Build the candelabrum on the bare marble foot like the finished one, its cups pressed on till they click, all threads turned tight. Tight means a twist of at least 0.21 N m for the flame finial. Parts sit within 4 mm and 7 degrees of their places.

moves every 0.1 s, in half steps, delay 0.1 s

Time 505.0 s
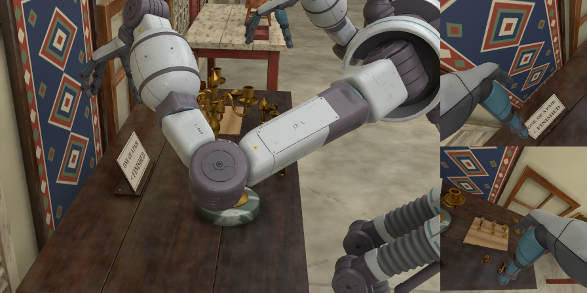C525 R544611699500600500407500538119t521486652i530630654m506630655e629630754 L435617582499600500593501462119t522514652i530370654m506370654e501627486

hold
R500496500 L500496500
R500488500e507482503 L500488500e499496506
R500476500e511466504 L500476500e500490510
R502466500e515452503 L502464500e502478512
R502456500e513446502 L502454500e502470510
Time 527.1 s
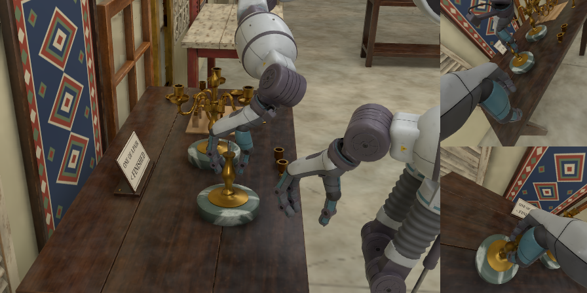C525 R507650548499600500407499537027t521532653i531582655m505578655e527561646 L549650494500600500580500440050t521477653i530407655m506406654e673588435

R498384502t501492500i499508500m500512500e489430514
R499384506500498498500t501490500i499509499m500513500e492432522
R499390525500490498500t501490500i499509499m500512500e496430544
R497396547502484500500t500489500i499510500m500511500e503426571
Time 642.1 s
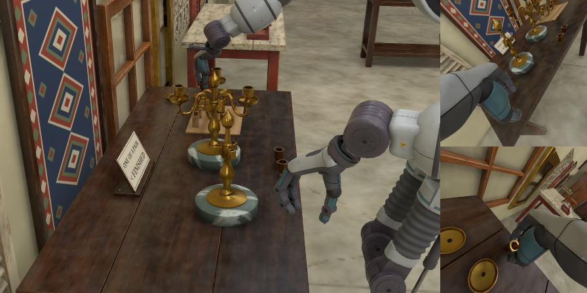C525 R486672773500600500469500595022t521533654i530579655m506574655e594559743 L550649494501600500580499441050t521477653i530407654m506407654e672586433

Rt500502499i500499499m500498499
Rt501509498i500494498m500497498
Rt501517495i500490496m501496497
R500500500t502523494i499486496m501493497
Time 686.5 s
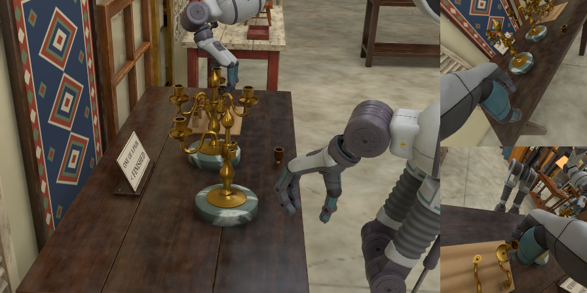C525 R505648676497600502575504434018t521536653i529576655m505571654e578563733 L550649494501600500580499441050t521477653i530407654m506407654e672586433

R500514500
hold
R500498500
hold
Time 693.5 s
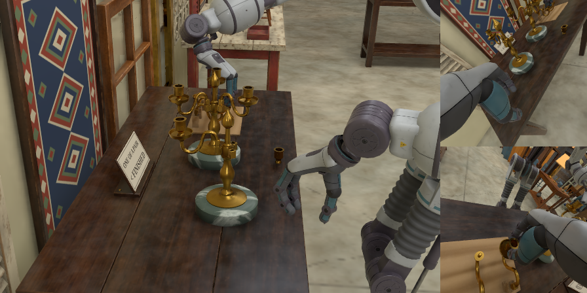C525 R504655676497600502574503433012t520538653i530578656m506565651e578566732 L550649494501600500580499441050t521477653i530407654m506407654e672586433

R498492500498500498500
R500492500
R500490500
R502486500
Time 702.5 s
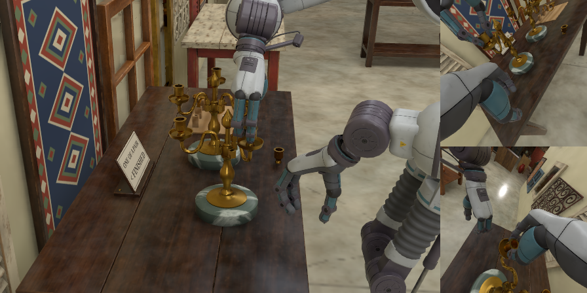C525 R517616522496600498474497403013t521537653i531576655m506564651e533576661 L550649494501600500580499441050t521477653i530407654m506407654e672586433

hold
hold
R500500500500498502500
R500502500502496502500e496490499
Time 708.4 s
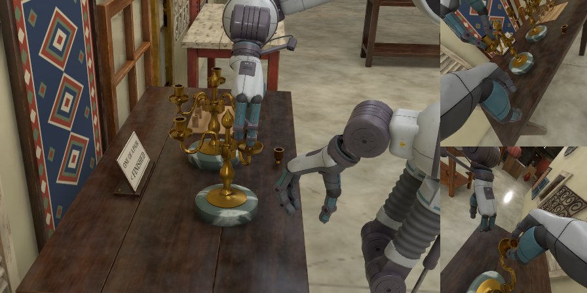C525 R517617522496600495484494401013t522537653i530577656m506564651e534577662 L550649494501600500580499441050t521477653i530407654m506407654e672586433

R500492500
hold
hold
hold
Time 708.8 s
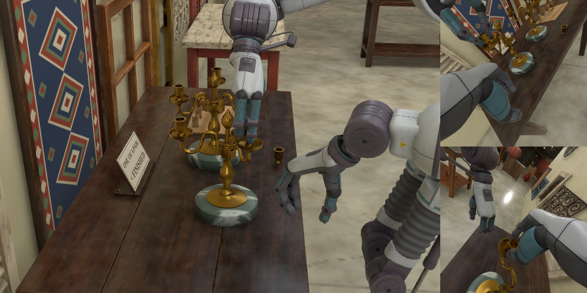C525 R517616522496600494485494401013t522537653i530577656m506564651e534576662 L550649494501600500580499441050t521477653i530407654m506407654e672586433

R500500502501500496500
R498502502505500493500
hold
hold
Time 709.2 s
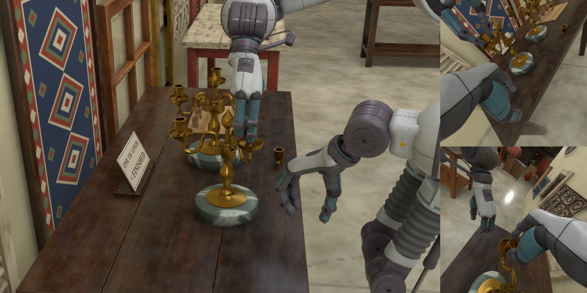C525 R516616522499600496484496401013t522537653i530577656m506564651e534576662 L550649494501600500580499441050t521477653i530407654m506407654e672586433

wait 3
R502500498
R503504495502500498500
R503508495
R502508498
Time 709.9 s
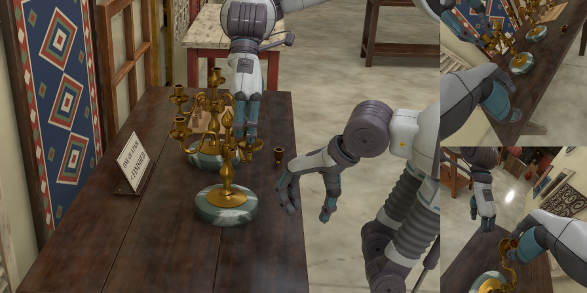C525 R517617522500600497484497401013t522537653i530577656m506564651e533576661 L550649494501600500580499441050t521477653i530407654m506407654e672586433

R500508500
R500508500
R500510500
R500510500
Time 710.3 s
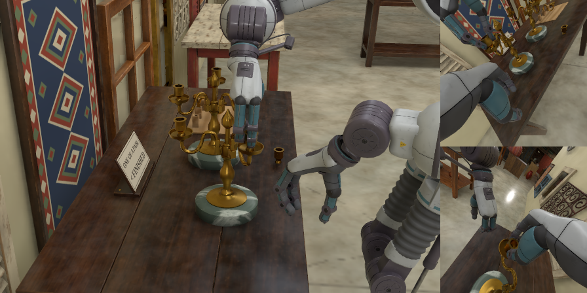C525 R517619521500600497484497401013t522537653i530577656m506564651e534577660 L550649494501600500580499441050t521477653i530407654m506407654e672586433

R500510500t503523493
R500510500
R502510500
R502510500
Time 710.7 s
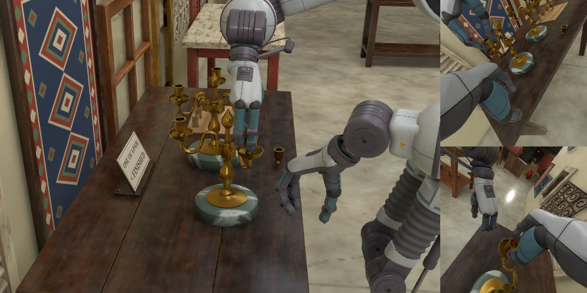C525 R517621521500600497484497401013t522537653i530577656m506564651e534578661 L550649494501600500580499441050t521477653i530407654m506407654e672586433

hold
hold
hold
hold
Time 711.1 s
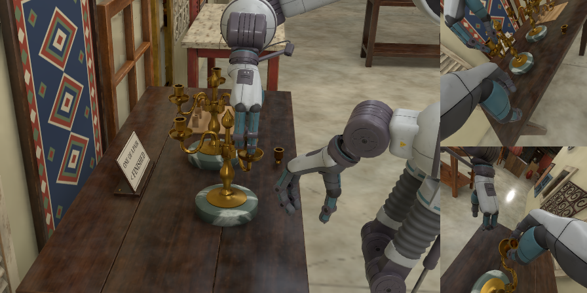C525 R517623521500600497484497401013t521537653i530577656m506564651e534579660 L550649494501600500580499441050t521477653i530407654m506407654e672586433

R498500500498500498500
R498502502497500496500
R496502503495500497500
R496502503495500497500
hold
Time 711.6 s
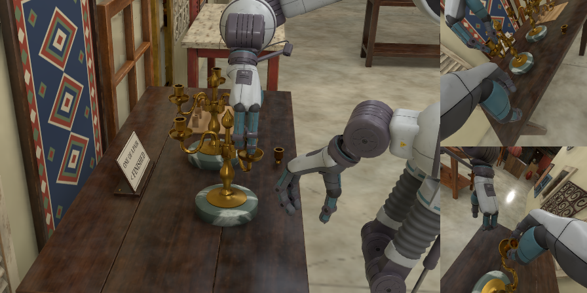C525 R517623521502600495484495401012t521537653i530577656m506564651e535580662 L550649494501600500580499441050t521477653i530407654m506407654e672586433

R500498500500500500500
R500498500502500502500
hold
R500500500
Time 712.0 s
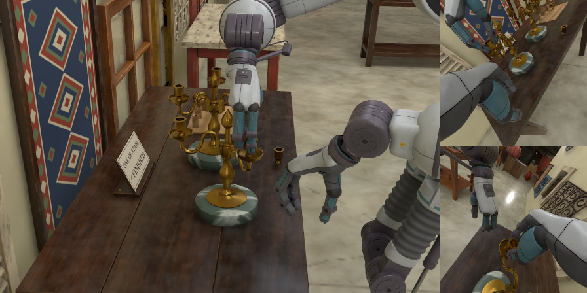C525 R517623522502600496484496401012t521537653i530577656m506564651e535580661 L550649494501600500580499441050t521477653i530407654m506407654e672586433

hold
hold
R500500500500500502500t502518495i499479493
R500502500t501507499i499492498
Rt500499500i500501500
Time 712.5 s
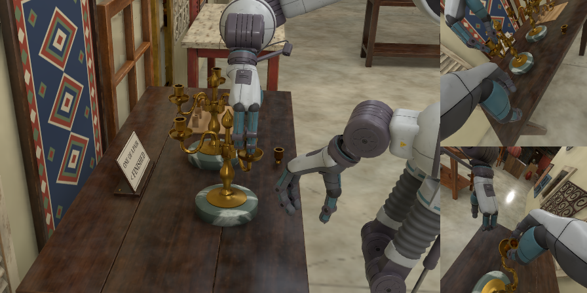C525 R517623522502600496484496401012t521537653i531577656m506564651e535580661 L550649494501600500580499441050t521477653i530407654m506407654e672586433

R500498500500496500500m500501500
R498480500500498500500t500499500
R499458504t500499500i500500499m500502500
R494424520500504500500t500497499i500502499m500503500
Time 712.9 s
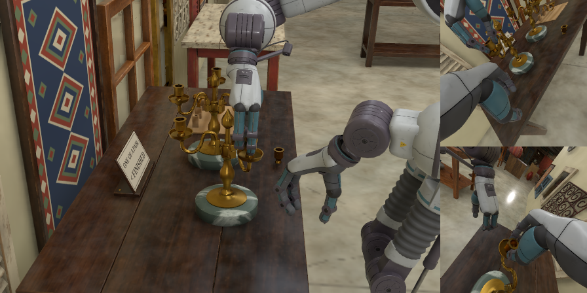C525 R517622521501600496485496401016t521536653i531580656m506564651e535579661 L550649494501600500580499441050t521477653i530407654m506407654e672586433

R486402541500506500500t500494500i500505499m500510502
R475400570500508500500t500492500i499508499m500517502
R466418598500508498500t500491501i499509500m500519503e508448584
R462438617500510498500t500490500i499509500m500518502
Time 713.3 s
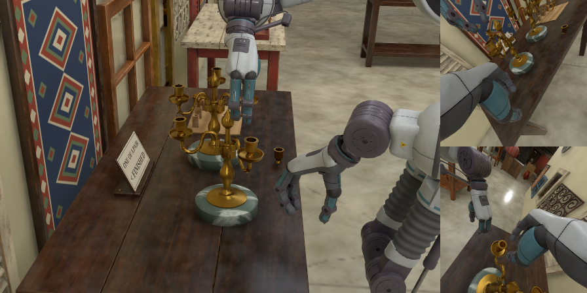C525 R514605529500600496481496402028t521531653i530584655m506574652e533571667 L550649494501600500580499441050t521477653i530407654m506407654e672586433

R459448626500510500500t500489500i500509500m500515501
R460464630502508500500t500489500i500510500m500513501
R462474632502508500500t500488500i500510500m500512500
R465486633502508498500t501488500i500511500m500512500
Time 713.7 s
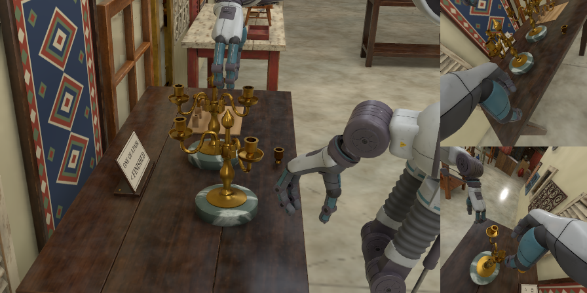C525 R506593556500600495475496403060t521517653i530598655m506597655e541563693 L550649494501600500580499441050t521477653i530407654m506407654e673586433

R465492635502508498500t501488500i500511500m500512500e560486598
R465498637502508500500i500509500m500509500e563486596
R465504637502510500500t500496500e568488591
R469514636502510500500t500500499e571498584
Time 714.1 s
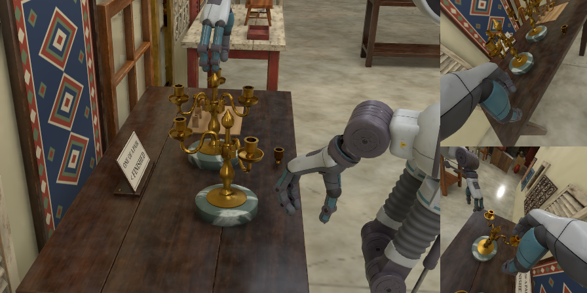C525 R500591580500600496470496405084t522504654i530609655m506609655e551562708 L550649494501600500580499441050t521477653i530407654m506407654e673586433

R471516636502508500500t500501500e574496577
R473522636502508500500e575498571
R475526635502508500500e574498565
R477530633500510500500e573500559
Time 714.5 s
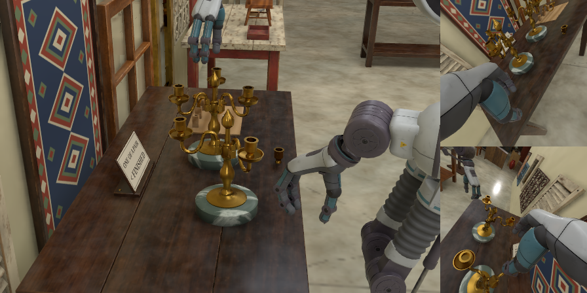C525 R493595610500600496463496407086t521504653i530611655m506611654e569561727 L550649494501600500580499441050t521477653i530407654m506407654e673586433

R477534633500510500500e571500553
R479538632502508500500e570500546
R481542632502508500500e567500540
R482546630502508500500e562500537
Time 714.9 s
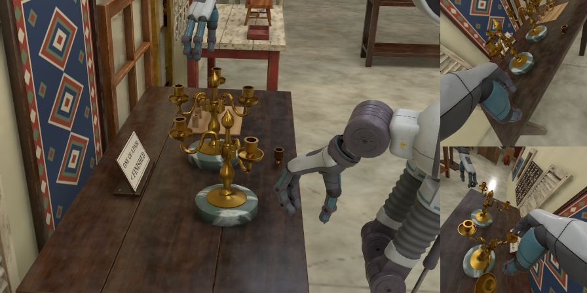C525 R489602637499600496458496409086t522504653i530611655m506611654e584561737 L550649494501600500580499441050t521477653i530407654m506407654e673586433

R484550629502510500500e559502533
R486552629502510500500e554502528
R486552629502508500500e551500523
R488558627500508500500e544504518
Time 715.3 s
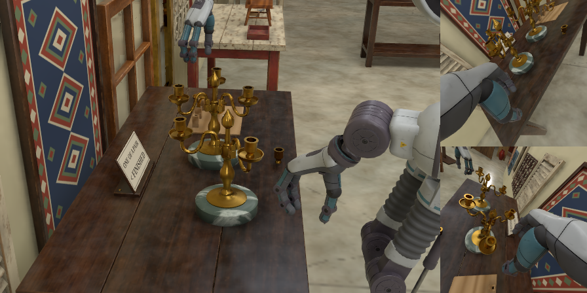C525 R486611663499600496452496412086t522504653i530611655m506611654e595562743 L550649494501600500580499441050t521477653i530407654m506407654e672586433

R489560624500508500500e540506515
R491566624502510500500e535508512
R491566622502510502500e528510509
R493568620502510502500e523510506
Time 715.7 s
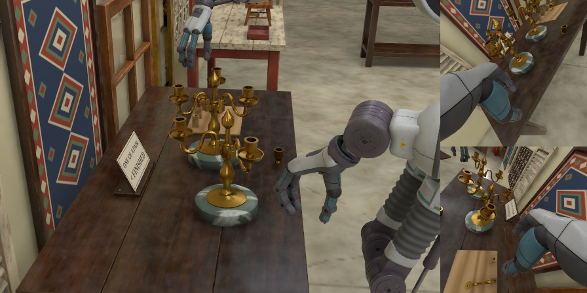C525 R484624688499600496447496415086t522504653i530611655m506611654e602563745 L550649494501600500580499441050t521477653i530407654m506407654e672586433

R497574619502508500500e517514503
R497572619502508500500
R498576616502508500500
R498578615502508502500
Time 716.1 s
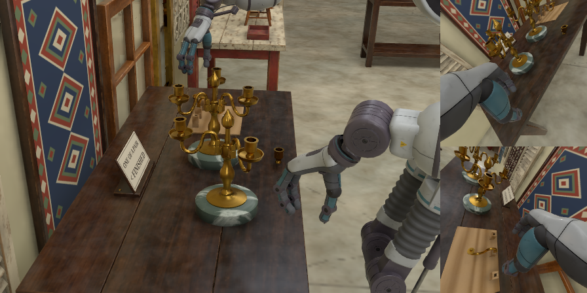C525 R483638712499600497442497418086t522504653i530611655m506611654e605567745 L550649494501600500580499441050t521477653i530407654m506407654e672586433

R500578614502510502500
R501584612502510500500e487526486
R502584607502508500500e478528482
R503580599502508500500e471530477
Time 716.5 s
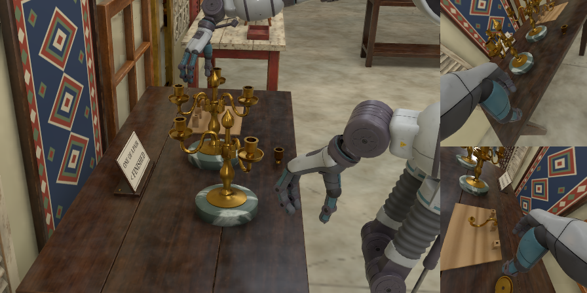C525 R483652732498600497438496422086t522504653i530611655m506611654e603572743 L550649494501600500580499441050t521477653i530407654m506407654e672586433

R503572587502508502500
R502552561
R503536536
R501514514502502500500
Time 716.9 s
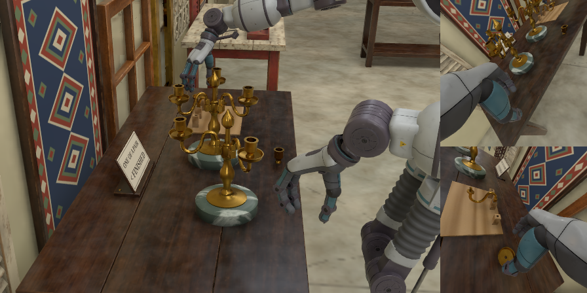C525 R484666750498600497434496425086t522504653i530611655m506611654e598578738 L550649494501600500580499441050t521477653i530407654m506407654e672586433

R499504504
hold
R500500500502500500500
hold
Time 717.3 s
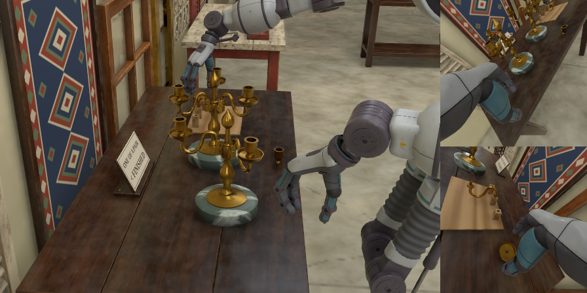C525 R484668752498600497434497425086t522504653i530611655m506611654e597579738 L550649494501600500580499441050t521477653i530407654m506407654e672586433

R500500500
hold
R500510502t500503500i500498500m500496500
R499528504t500504500i500497500m500495500
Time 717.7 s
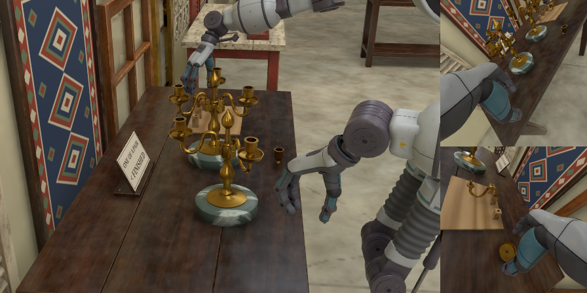C525 R484669752498600498434497425086t522505653i530611655m506611654e596579737 L550649494501600500580499441050t521477653i530407654m506407654e672586433

R499542504i500497500m500495500
R498542502t500504500i500496500m500495500
R498530502t500504500m500495500
Ri500496500m500495500
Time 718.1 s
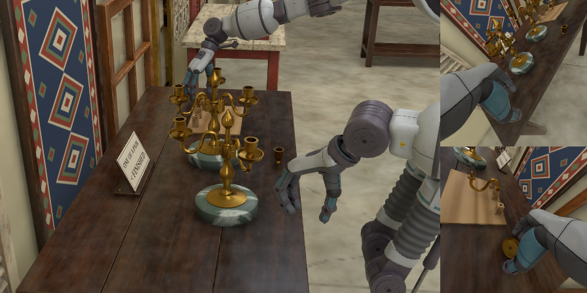C525 R483676753498600498434497425077t522509653i530607655m506605654e594583734 L550649494501600500580499441050t521477653i530407654m506407654e672586433

Rt500504500i500496500m500495500
Rt500504500i500496500m500495500
Rt500504500i500496500m500495500
Rt500504500i500496500m500495500
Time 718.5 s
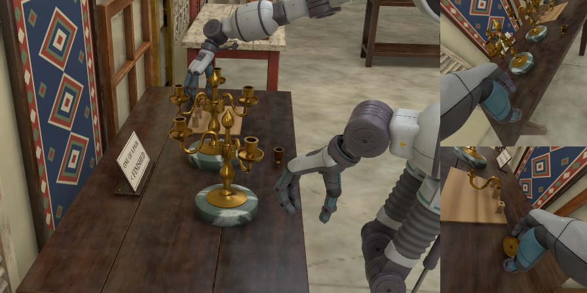C525 R483676753498600498434497425067t522513653i530603655m506599655e593583734 L550649494501600500580499441050t521477653i530407654m506407654e672586433

Rt500504500i500496500m500495500
Rt500504500i500495500m500495500
Rt500504500i500495500m500495500
Rt499504500i500494500m500495500
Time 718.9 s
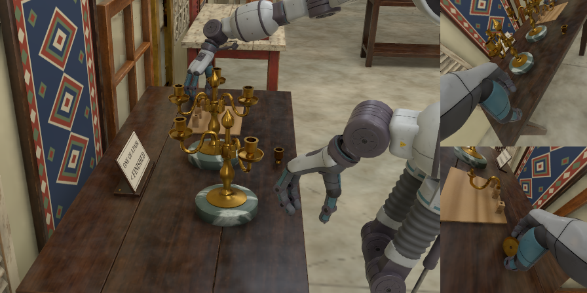C525 R483677753498600498434497425056t522518653i530596655m506592655e593583734 L550649494501600500580499441050t521477653i530407654m506407654e672586433

Rt499499500i500494500m499500500
Rt500501500i500499500m500499500
Rt501506499i500498499m500498499
Rt501512499i500495499m500496499
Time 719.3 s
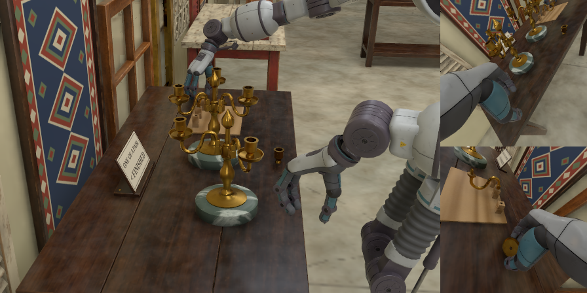C525 R483677753498600498434497425055t521517654i530594655m506591655e593583734 L550649494501600500580499441050t521477653i530407654m506407654e672586433

Rt501514499i500493499
Rm500496499
Ri500491499m500494499
Rt500512498
hold
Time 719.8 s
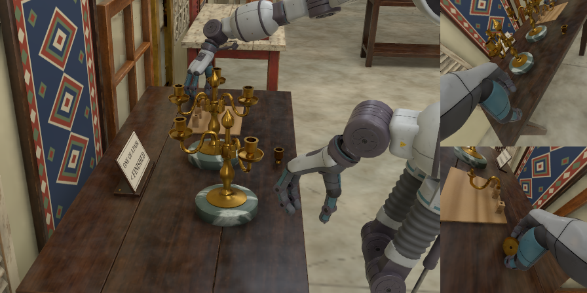C525 R483677753498600498434497425052t522520654i530593655m505591655e593583734 L550649494501600500580499441050t521477653i530407654m506407654e672586433

hold
R502482498
R503462493
R508434476e546460540
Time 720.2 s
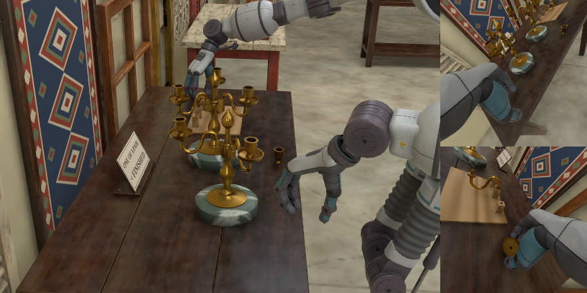C525 R483676753498600498434497425052t522519653i530593655m505590655e593583734 L550649494501600500580499441050t521477653i530407654m506407654e672586433

R515420452500500502500e562452547
R522414433e571448549
R523422420498500502500e567454540
R527440409e557462534
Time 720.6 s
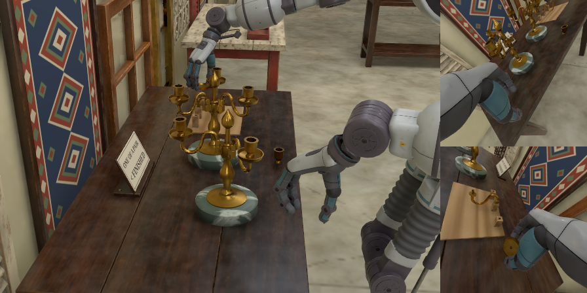C525 R486661745497600499434498425052t522519653i530593655m505590655e604574743 L550649494501600500580499441050t521477653i530407654m506407654e672586433

R526448401496500503500e552466527
R529460397
R530474394498500502500
R531494398
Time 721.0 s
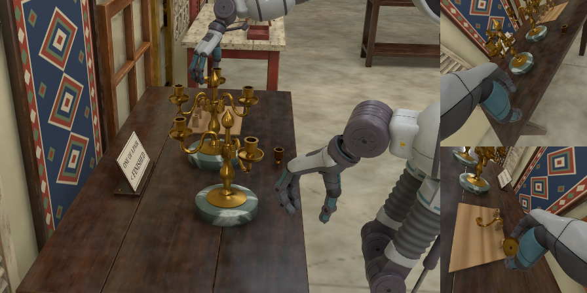C525 R492650723496600499433496425052t522519653i530593655m505590655e617566749 L550649494501600500580499441050t521477653i530407654m506407654e672586433

R529504407498500502500
R519510431
R512510457
R506508480
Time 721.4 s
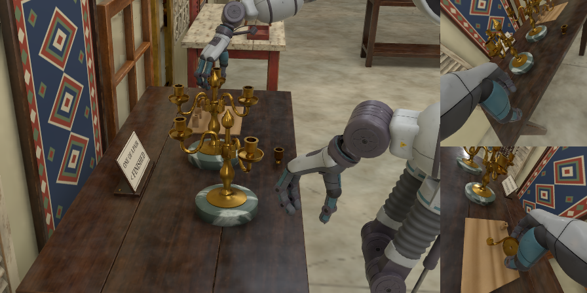C525 R497650707495600499433496426052t522519653i530593655m505590655e619566750 L550649494501600500580499441050t521477653i530407654m506407654e672586433

R503504493
hold
hold
R512502488
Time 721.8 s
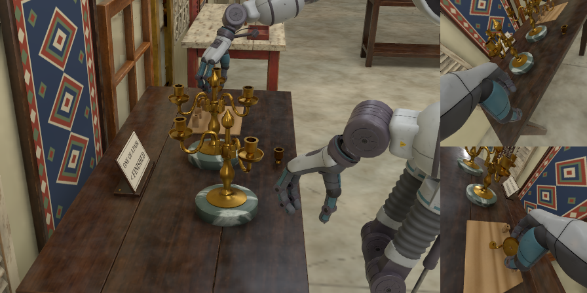C525 R497651705495600498433495425052t522519653i530593655m505590655e620566750 L550649494501600500580499441050t521477653i530407654m506407654e672586433

R526504475500500502500e516486507
R542506463
R543506461501500504500
R535514469
